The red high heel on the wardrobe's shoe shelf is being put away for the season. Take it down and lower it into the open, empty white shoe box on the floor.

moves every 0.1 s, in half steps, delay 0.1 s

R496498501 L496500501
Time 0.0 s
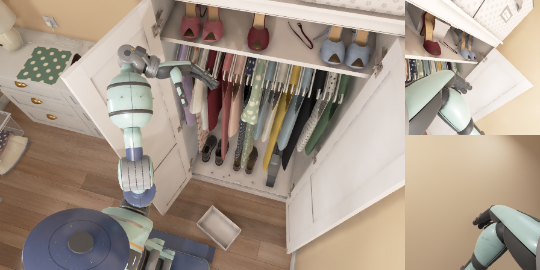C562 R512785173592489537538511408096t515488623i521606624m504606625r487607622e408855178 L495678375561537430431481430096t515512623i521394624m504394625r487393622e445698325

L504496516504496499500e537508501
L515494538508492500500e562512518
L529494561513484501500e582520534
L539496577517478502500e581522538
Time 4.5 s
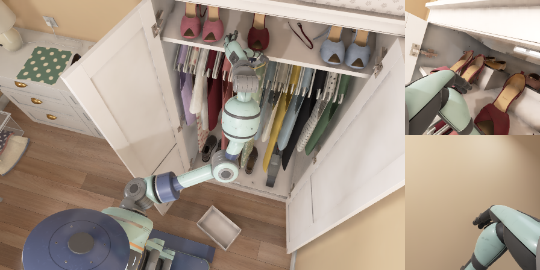C562 R512785173592489537538511408096t515488623i521606624m504606625r487607622e408855179 L534703444547549573575522437096t515512623i521394624m504394625r487393622e507753353

L528516551492504508500
L527516543493502506500
L521514538495502505500
L516514533497502503500
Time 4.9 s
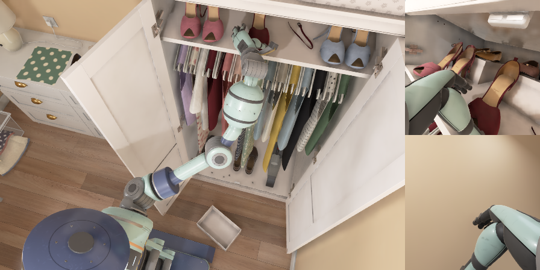C562 R512785173592489537538511408096t515488623i521606624m504606625r487607622e408855179 L542707456545558568572522434096t515512623i521394624m504394625r487393622e500745365

L511514530499502502500
L504510518
hold
hold
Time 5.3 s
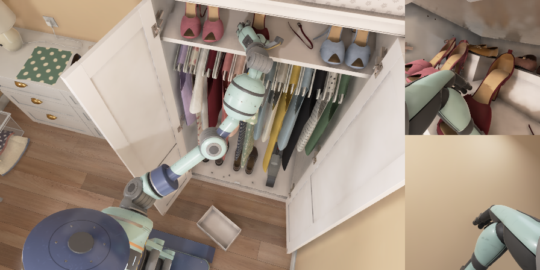C562 R512784173592489537538511408096t515488623i521606624m504606625r487607622e408855179 L545709462544559567571523433096t515513623i521394624m504394625r487393622e497743369

hold
hold
hold
hold
L493500496
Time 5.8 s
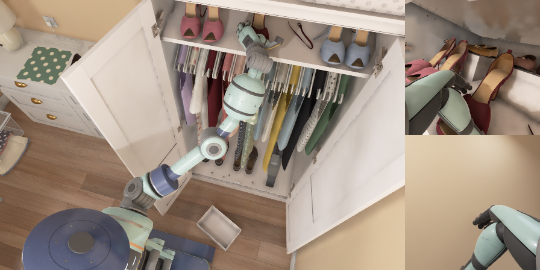C562 R512784173592489537538511408096t515488623i521606624m504606625r487607622e408855179 L545709462544559567571523433096t515513623i521394624m504394625r487393622e497743369

hold
hold
hold
Lt500498501i500501501m500502500r500502500
Lt500495501i500505501m500505500r500505500
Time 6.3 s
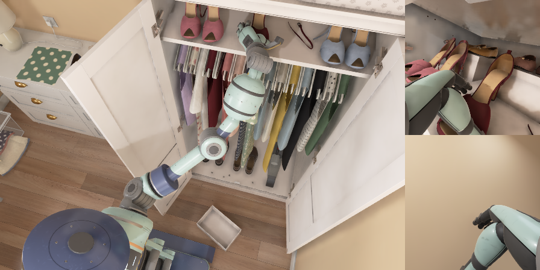C562 R512785173592489537538511408096t515488623i521606624m504606625r487607622e408855179 L545709461544559567571523433096t515512623i521395624m504394625r487394622e497743369

Lm500505500r500505500
Lt500496501i500506501m500505500r500505500
Lt500494500i500506500m500505500r500505500
Lt500494500i500505500m500505500r500505500
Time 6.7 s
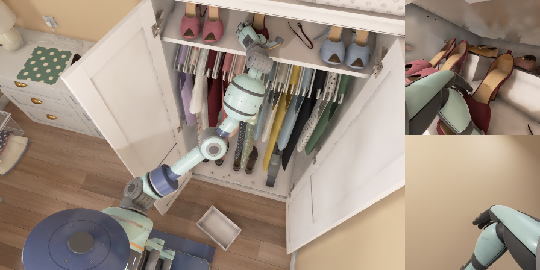C562 R512785173592489537538511408096t515488623i521606624m504606625r487607622e408855179 L545709461544559567571523433089t516506624i521403626m504401625r488401622e497743369

Lt499495500i500504500m500505500r500505500
Lt499502500i500505500m500505500r500505500
Li500505500m500505500r500505500
Lt500502500i500504500m500505500r500505500
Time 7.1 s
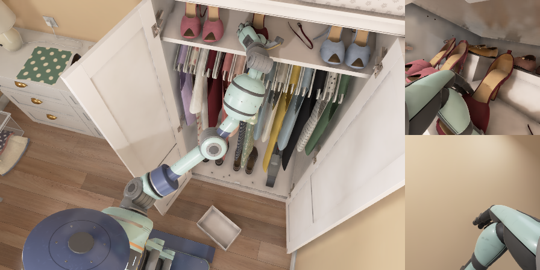C562 R512785173592489537538511408096t515488623i521606624m504606625r487607622e408855179 L545709461544559567571523433082t515504624i521408625m504406625r488406622e497743369

Li500505500m500501500r500505500
Li500505500m500499500r500505500
Li500505500r500505500
Li500505500r500505500
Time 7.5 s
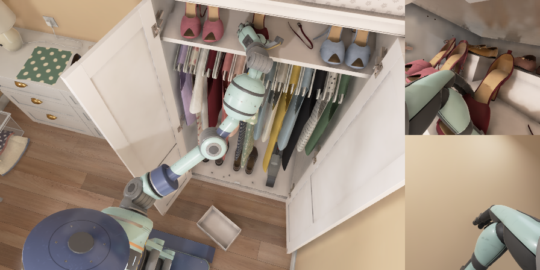C562 R512785173592489537538511408096t515488623i521606624m504606625r487607622e408855179 L545709461544559567571523433079t515505624i521414625m504407625r488412622e497743369

Li500505500r499500500
Lt500490501i500503500m500503500r500501500
Lt501471501i500511499m500508499r500503500
Lt502455497i499520497m500512499r501506500
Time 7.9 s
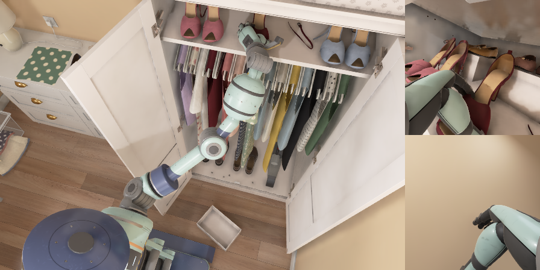C562 R512785173592489537538511408096t515488623i521606624m504606625r487607622e408855179 L545709461544559567571523433074t515501625i521417625m504409625r487413622e497743369

Lt502453495i499524496m500513499r501508500
Lt501454492i498523495m501517498
L491502498500500498500i498517497m501520498r502510499
L490494492503502495500t499456492i498515497
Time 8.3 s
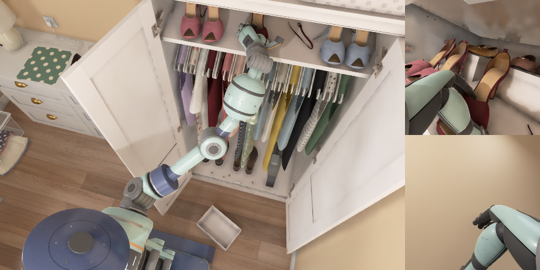C562 R512784173592489537538511408096t515488623i521606624m504606625r487607622e408855179 L545709461545559567571522433064t518497625i522427624m503408625r486412622e497743369

L490486482505502495500t498456492i498514497r502511499
L490480459505504495500
L488482439501506498500
L488486425498508500500t497456492i498511498m503520497
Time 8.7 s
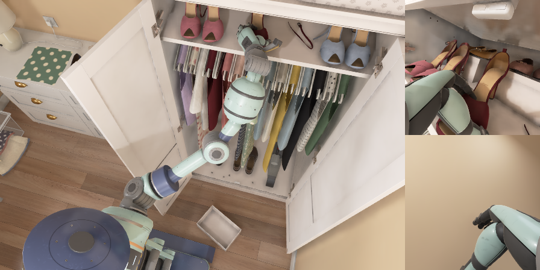C562 R512784173592489537538511408096t515488623i521606624m504606625r487607622e408855178 L544706454548557567570522431063t517497625i522429624m502408625r485412621e501746362

L489488429496510501500e521508442
L491494455
hold
L494500501500500500500
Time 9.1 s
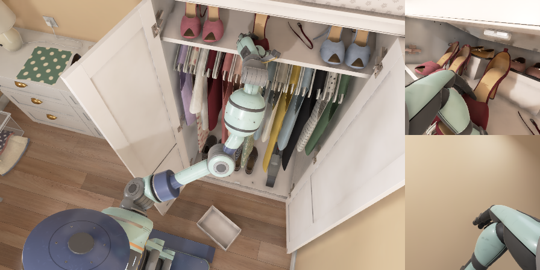C562 R512785173592489537538511408096t515488623i521606624m504606625r487607622e408855179 L544705444551558564566521428064t516497625i522428624m503408625r485412621e505747354

L495500505
hold
Lt497456492r504511499
L493496496
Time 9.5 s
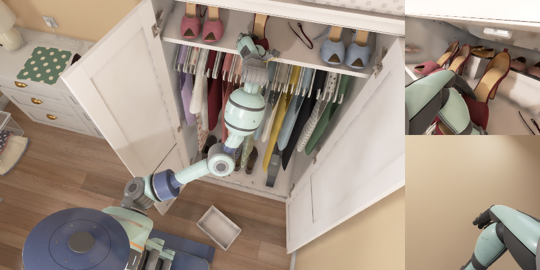C562 R512784173592489537538511408096t515488623i521606624m504606625r487607622e408855179 L544705445551558563566520428064t516497625i522428624m503408625r485412621e504747355

L493496496
hold
hold
hold
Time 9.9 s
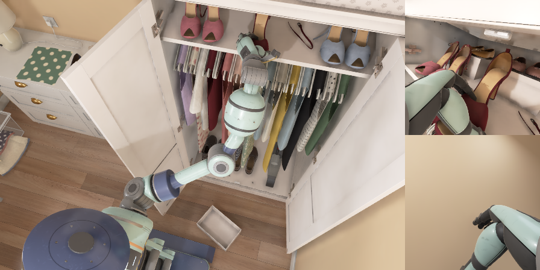C562 R512784173592489537538511408096t515488623i521606624m504606625r487607622e408855179 L544705444551558563566520428064t513497625i522429624m504408625r486411621e504747354

hold
L483498463498510500500t501456492i498510498
L470498427496520501500
L464494400494526501500
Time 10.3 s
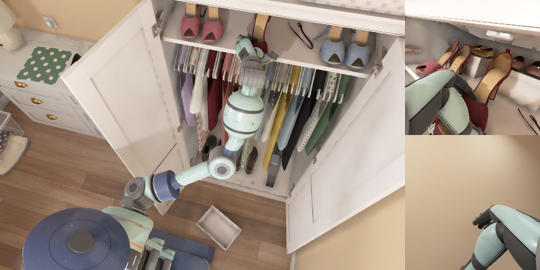C562 R512784174592489537538511408096t515488623i521606624m504606625r487607622e408855179 L542705437555559559561519423064t513497625i522429624m504408625r486411621e507748348

L460492392497528503500
L456492393497532503500e511520432
L458496399498536500500e508520447
L460504409498538500500t502456492e505520443
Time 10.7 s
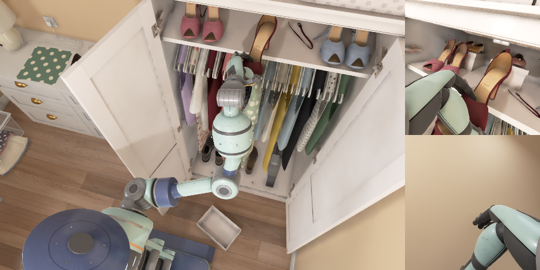C562 R512785173592489537538511408096t515488623i521606624m504606625r487607622e408855179 L535704413566561543541518411064t513497625i522429624m504408625r486411621e508751334

L464514416499538502500
L467530428499538502500
L472550441499536502500
L480578466499534504500
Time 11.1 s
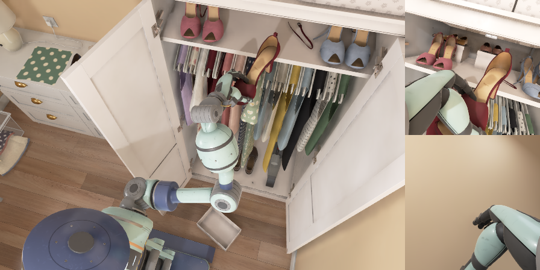C562 R512785173592489537538511408096t515488623i521606624m504606625r487607622e408855179 L529711397575563523515517403064t514497625i522429624m504408625r486411621e508752322

L488598491497532507500
L494610508496528507500
L495610515497524507500
L496608517497520507500
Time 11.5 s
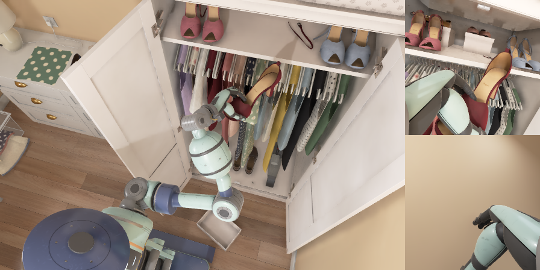C562 R512784173592489537538511408096t515488623i521606624m504606625r487607622e408855179 L528731395575566507496515401064t514497625i522429624m504408625r486411621e510759319

L498606519497516507500t502456493i498510499
L499608521497516505500
L499608521497516505500
L499608521499516506500
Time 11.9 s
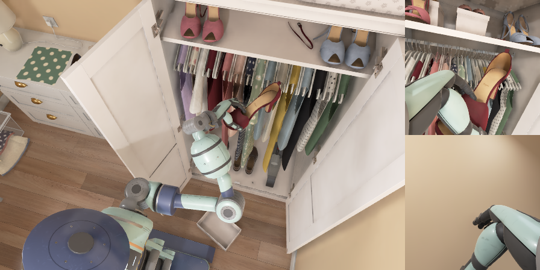C562 R512785173592489537538511408096t515488623i521606624m504606625r487607622e408855179 L529758399572569495481513403064t515497625i522428625m504408625r486412621e513773321

L498610519499516506500
L495610514499516504500
L494608510499516504500
L493608504501518504500
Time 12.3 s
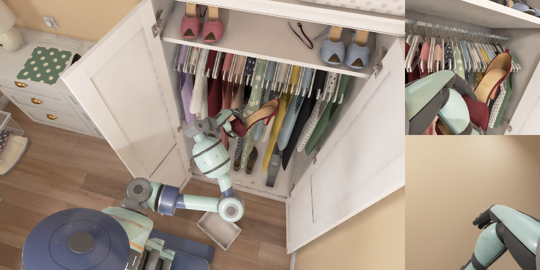C562 R512785173592489537538511408096t515488623i521606624m504606625r487607622e408855179 L529782401568572486468511406064t515497625i522428625m504408625r486412621e514786323

L492610500501518504500
L491610496500518502500
L490608492500518502500
L487608489500518502500
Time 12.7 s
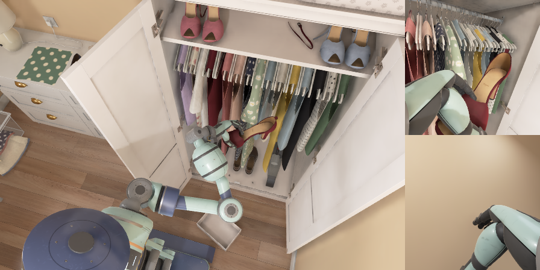C562 R512785173592489537538511408096t515488623i521606624m504606625r487607622e408855179 L528806400564574477456511411064t515497625i522428625m504408625r486412621e512800324

L484608485500520502500
L481608482500520502500
L481608482500518502500
L481606480500518500500e476548467
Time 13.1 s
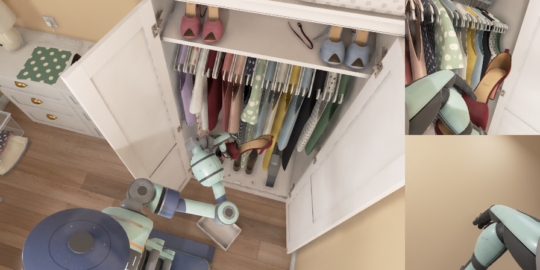C562 R512784173592489537538511408096t515488623i521606624m504606625r487607622e408855179 L525829396559575469444510418064t515497625i522428625m504408625r486412621e507815322

L481606480500518500500e487518472
L478606478500516500500e493508477
L478606478502516500500e492508483
L477606479502516500500e489518488
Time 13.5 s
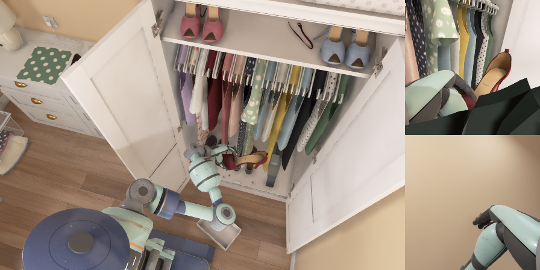C562 R512785173592489537538511408096t515488623i521606624m504606625r487607622e408855178 L521849391555575463435510425064t515497625i522428625m504408625r486412621e505818321

L477604479500514500500e481530488
L474606477500514502500e472546484
L474606475500514502500e470546485
L472606476502514500500e481528496
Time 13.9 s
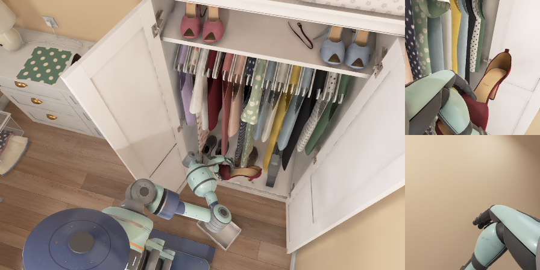C562 R512785173592489537538511408096t515488623i521606624m504606625r487607622e408855178 L516876385549576457426510433064t515497625i522428625m504408625r486412621e500829321

L473602473502512500500e481524498
L473602471502512500500e473534492
L470604468500512502500e467540489
L469600466500510502500e470534493
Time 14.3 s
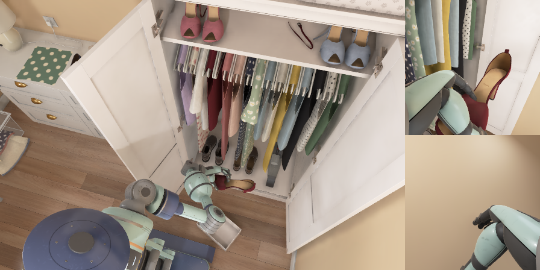C562 R512785173592489537538511408096t515488623i521606624m504606625r487607622e408855178 L510898379545576453420511441064t515497625i522428625m504408625r486412621e494837322

L469598466502508501500e472530494
L469600462502508500500t501457493i497512498m502520497r504512499e473528498
L468596460502508500500e471528499
L470584462502506501500e477522499
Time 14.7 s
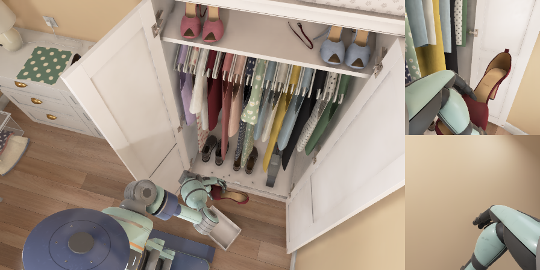C562 R512785173592489537538511408096t515488623i521606624m504606625r487607622e408855178 L505917372542577452417511445064t515497625i521428625m504408625r487412621e488843322

L474568467502506501500e481518496
L485538481
L492512494
hold
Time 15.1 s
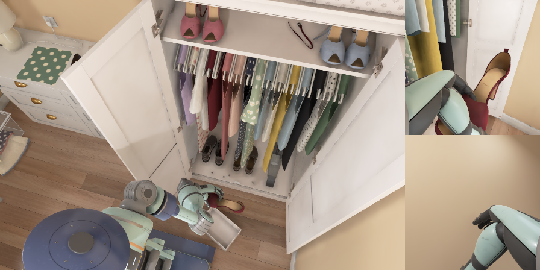C562 R512785173592489537538511408096t515488623i521606624m504606625r487607622e408855178 L501929366539578451415511448064t515497625i521428625m504409625r487412621e483848322

L498496500
hold
hold
L500498502
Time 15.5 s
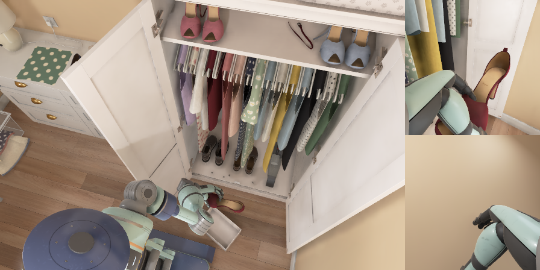C562 R512784173592489537538511408096t515488623i521606624m504606625r487607622e408855178 L501929366539578451415511448063t515497625i520428625m505409625r487412621e483848322

hold
Li499510498m500517497
L499496502
hold
hold
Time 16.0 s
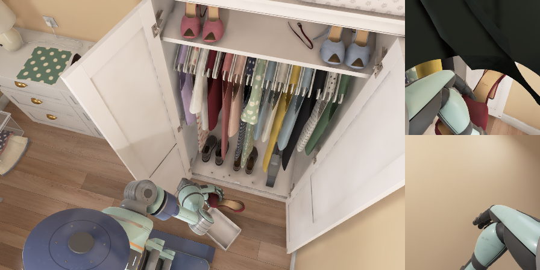C562 R512785173592489537538511408096t515488623i521606624m504606625r487607622e408855178 L501929366539578451415510448063t515497625i521429625m506410625r487412621e483848323

L498500500
R496504501 L498504500
R496510501e515510501 L498508500e507504496
R496516499e516518498 L498514500e507512496
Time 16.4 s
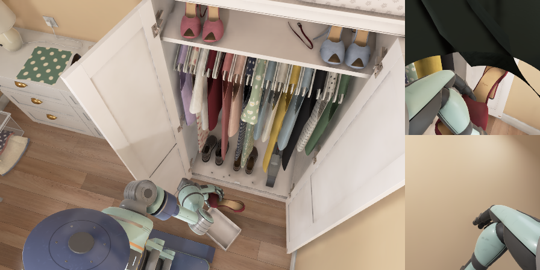C562 R512786173592489537538511408096t515488623i521606624m504606625r487607622e408855179 L501930366539578451415511448063t515497625i521429625m506410625r487412621e483849323

R496524499e518526498 L498522500e507522494
R496528499e518530498 L498528500e507526494
R496534501e518536498 L498534500e507532494
R496540501e516542500 L498540500e505538497
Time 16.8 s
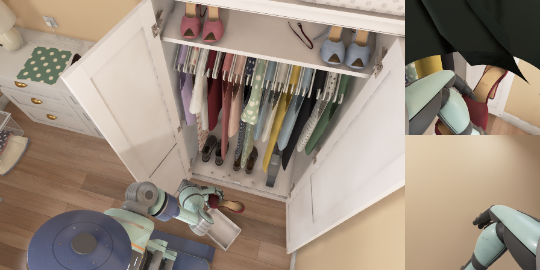C562 R512792173592489537538511408096t515488623i521606624m504606625r487607622e408862179 L501937366539578451415510448063t515497625i521429625m506410625r487412621e483855323

R496546501e513544503 L498544500e503540497
R496552499e508546506 L498552500e500544500
R496550499e510546506 L498548500e501542498
R496542499e515542501 L496542501e505540497
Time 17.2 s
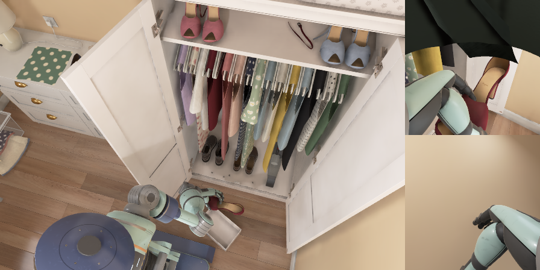C562 R512803173592489537538511408096t515488623i521606624m504606625r487607622e407872180 L502948366539578451415510448063t515497625i521429625m506410625r487412621e482865323

R496540501e516542500 L496540501e505538497
R498542500e515542501 L498540500e505538497
R498540500e516540498 L498538500e505538495
R496538499e516540498 L498538500e505538495
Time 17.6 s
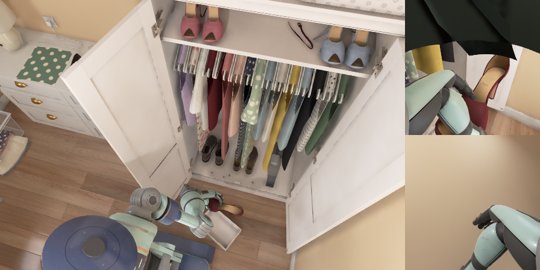C562 R512813173592489537538511408096t515488623i521606624m504606625r487607622e407882180 L501957366539578451415510448063t515497625i521429625m506410625r487412621e482875323

R496540499e515542501 L498540500m499518497r505513500e503538497
R496540501e513540501 L498540500e505538497
R496538501e514540499 L498538500e505536497
R496540501e513540501 L498538500e505538497
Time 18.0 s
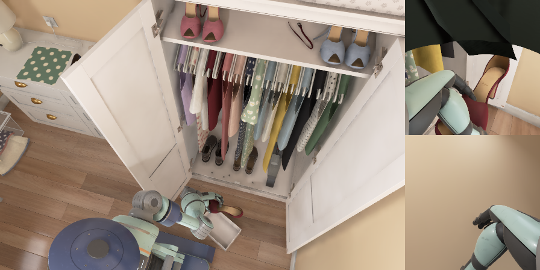C562 R512820173592489537538511408096t515488623i521606624m504606625r487607622e407888180 L501965366539578451415510448063t515497625i521429625m505410625r487412621e482881323

R496540499e513540501 L498538500e503538497
R496540499e513540501 L498538500e503538497
R496538499e515540501 L498538500e503538497
R498538500e514540499 L498538500e505538497
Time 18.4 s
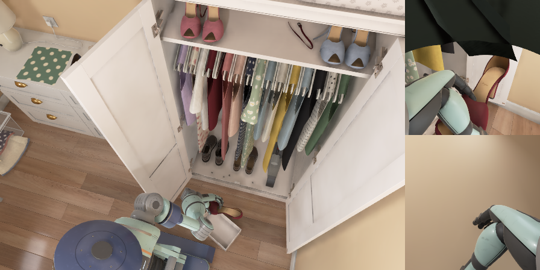C562 R512830173592489537538511408096t515488623i521606624m504606625r487607622e407899180 L501975366539578451415511448063t515497625i521429625m505410625r487412622e482892323

R498542500e513542501 L498542500e503538497
R496542501e511542502 L500540500e503538497
R496540501e511540502 L499538502e503538497
R496538499e512538499 L498536500e503536497
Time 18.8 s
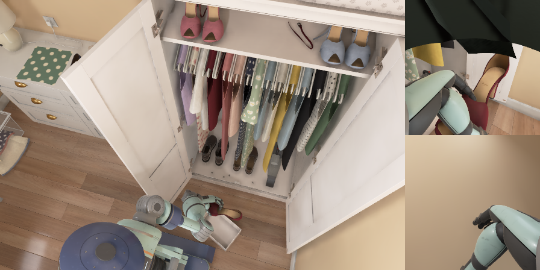C562 R512839173592489537538511408096t515488623i521606624m504606625r487607622e408908180 L501984366539578451415510448063t515497625i521429625m505410625r487412622e483901323

R496538499e512538499 L498538500e503538497
R496538501e512540499 L498538500e505538497
R498540500e513542501 L498540500e503538497
R498540500e513540501 L498538500e503538497
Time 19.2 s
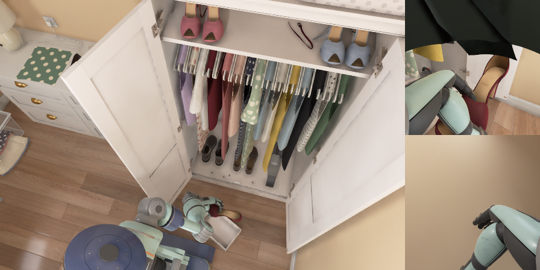C562 R512848173592489537538511408096t515488623i521606624m504606625r487607622e408917179 L501992366539578451415510448063t515497625i521429625m505410625r487412622e483910323

R496542501e511542502 L500540500e501538498
R496538501e512540499 L500538500e503538497
R496540499e513540501 L498540500e503538497
R498540499e511542502 L498540500e503540497
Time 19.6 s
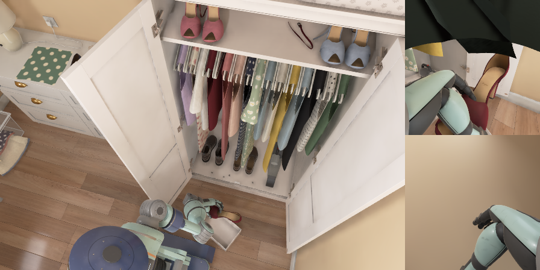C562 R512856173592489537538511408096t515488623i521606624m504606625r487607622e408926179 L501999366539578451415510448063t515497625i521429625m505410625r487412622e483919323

R498542500e511542502 L498540500e503540497
R498542500e511542502 L498540500e501540498
R496540501e510542500 L498540500e503540497
R496542499e509542502 L500542500e501542498
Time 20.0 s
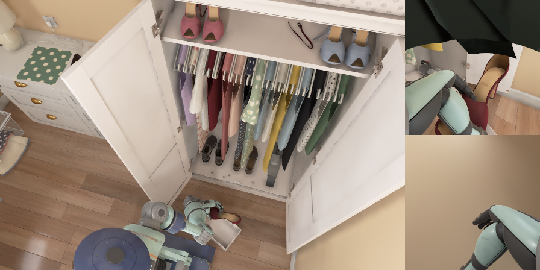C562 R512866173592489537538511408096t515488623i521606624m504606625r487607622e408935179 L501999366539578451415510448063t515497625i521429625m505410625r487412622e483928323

R496542499e509542502 L500540500e501540498
R498540500e510540500 L498538500e503538497
R498540500e510540500 L498538500t500457493i499508499m498518497r505512499e504540499
R498542500e511542502 L498542500e502540500
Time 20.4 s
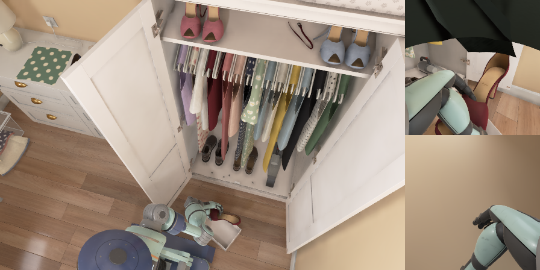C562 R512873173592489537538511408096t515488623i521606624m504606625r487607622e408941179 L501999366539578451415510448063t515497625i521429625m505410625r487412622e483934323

R496540501e511542502 L500540500e503540497
R496534501e514540497 L499534502e505538497
R498526499e519534493 L498526500e509534494
R498520499e516526496 L498520500e507526494
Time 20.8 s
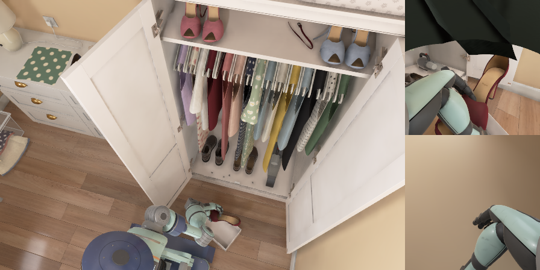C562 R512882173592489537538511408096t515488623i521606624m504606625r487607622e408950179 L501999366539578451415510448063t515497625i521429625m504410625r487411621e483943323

R498514500e510516500 L500512500e503516497
R496506501e507506503 L500506502
hold
L498500500
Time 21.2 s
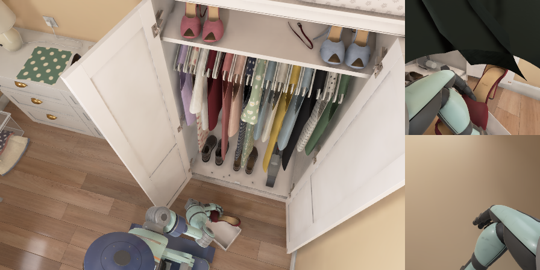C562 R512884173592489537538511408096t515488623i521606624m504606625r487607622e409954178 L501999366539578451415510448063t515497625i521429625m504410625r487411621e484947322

hold
Lt499458493
hold
R498504500 L498504500
R498516500e506516501 L498514500e501514498
R498532500e508534500 L498530500e503532497
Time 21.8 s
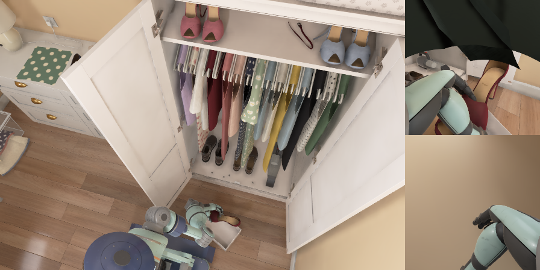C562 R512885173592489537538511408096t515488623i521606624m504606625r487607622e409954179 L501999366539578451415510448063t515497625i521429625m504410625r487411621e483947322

R498546500e507546503 L500546500e502544500
R498552500e502550508 L500552500e496546501
R496546501e503546505 L498546500e498544500
R496542499e507544503 L498540500e501542498
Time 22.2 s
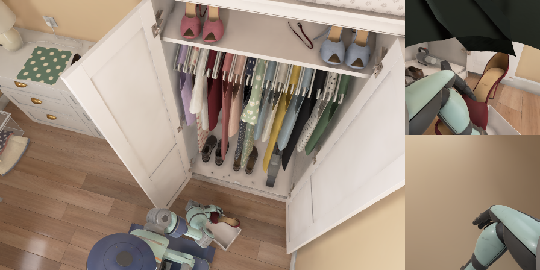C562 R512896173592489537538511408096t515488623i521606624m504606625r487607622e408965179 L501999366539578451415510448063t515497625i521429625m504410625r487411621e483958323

R498540499e508542500 L500540500e501540498
R498540500e508542500 L500540500e501540498
R498536500e510540500 L500536500e503538497
R498528500e515536494 L498526500e507534496
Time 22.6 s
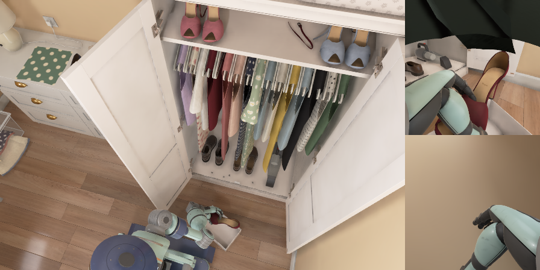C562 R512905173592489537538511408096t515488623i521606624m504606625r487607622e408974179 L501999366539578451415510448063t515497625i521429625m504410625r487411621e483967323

Re515520494 Le507520496
L500500500
hold
Lt498458493
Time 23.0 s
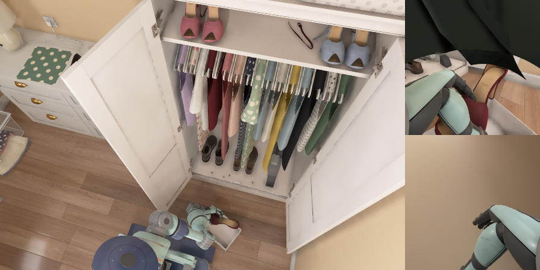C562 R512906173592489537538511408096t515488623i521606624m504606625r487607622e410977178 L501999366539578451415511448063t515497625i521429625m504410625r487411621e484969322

hold
L496502501
L490522502502502501500
L484546504505504505500
